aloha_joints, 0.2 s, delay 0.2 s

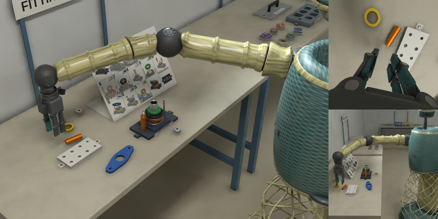R joints 97 15 74 45 105 84 -22, 1017 -128 101, 0 0 -100, -77 64 0, 34. Torso joints 620. Base. Camera 583 1157 1112, 1 -81 -58, -100 -1 0
[1.692, 0.267, 1.284, 0.793, 1.835, 1.473, -0.382, 0.30, 0.620, 0.000, 0.000, 0.000]

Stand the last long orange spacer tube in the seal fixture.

[1.705, 0.372, 1.301, 0.966, 1.819, 1.353, -0.287, 0.30, 0.620, 0.000, 0.000, 0.000]
